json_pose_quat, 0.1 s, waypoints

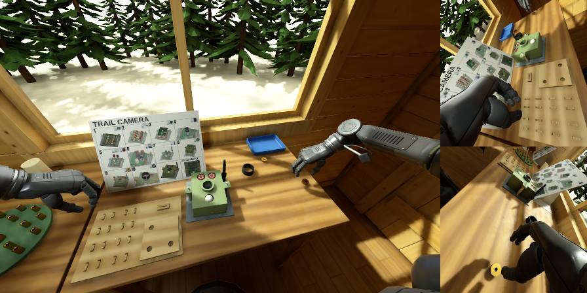R 418 -460 69, -1 0 -100, 19 98 0, 54, tips 15 12 124, 24 81 125, 7 81 125, -10 40 66, -21 39 59. L 378 288 173, 0 1 -100, -51 86 0, 13, tips 15 -33 125, 24 -61 126, 7 -61 126, -10 -41 66, -22 -39 59. Base. Camera 95 -20 563, 74 -17 -65, -22 -98 1
{"right": {"position": [0.418, -0.460, 0.069], "rotation": [0.003, -0.094, -0.996, -0.001], "gripper": 0.054, "thumb": [0.015, 0.012, 0.124], "index": [0.024, 0.081, 0.125], "middle": [0.007, 0.081, 0.125], "ring": [-0.010, 0.040, 0.066], "little": [-0.021, 0.039, 0.059]}, "left": {"position": [0.378, 0.288, 0.173], "rotation": [0.001, -0.263, 0.965, 0.003], "gripper": 0.013, "thumb": [0.015, -0.033, 0.125], "index": [0.024, -0.061, 0.126], "middle": [0.007, -0.061, 0.126], "ring": [-0.010, -0.041, 0.066], "little": [-0.022, -0.039, 0.059]}, "base": [0.000, 0.000, 0.000]}

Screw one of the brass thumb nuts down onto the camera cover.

{"right": {"position": [0.417, -0.489, 0.038], "rotation": [0.003, 0.011, -1.000, 0.000]}, "left": {"position": [0.379, 0.289, 0.172], "rotation": [-0.001, -0.257, 0.966, 0.001], "gripper": 0.012, "little": [-0.021, -0.039, 0.059]}}
